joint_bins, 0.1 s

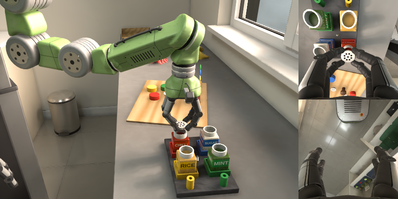R joints -23 -43 96 65 75 -165 8, 384 -68 137, 0 0 -100, 0 100 0, 126, tips 18 -74 147, 18 74 147, -18 74 147, -18 -74 147. L joints 33 -9 82 38 59 -147 80, 453 436 119, -1 0 -100, -59 -81 1, 16, tips 19 15 146, 18 -17 146, -18 -16 146, -18 15 146. Torso joints 735. Base. Camera 869 -15 508, -69 56 -46, 64 77 -2

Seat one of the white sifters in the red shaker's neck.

128 128 128 128 128 128 128 255 128 128 128 128 128 128 128 128 128 128 128 128 128 128 128 128 128 128 128 3 128 128 128 128 128 128 128 128 128 128 128 128 128 128 128 128
